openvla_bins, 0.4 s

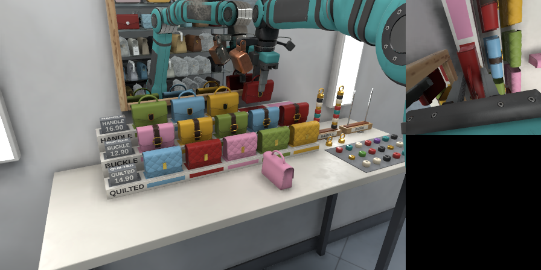R 186 -165 924, -4 85 53, 37 50 -78, 30. Base. Camera 436, -1 -92 -40

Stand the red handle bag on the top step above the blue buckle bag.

128 129 127 128 128 128 0 128 128 128
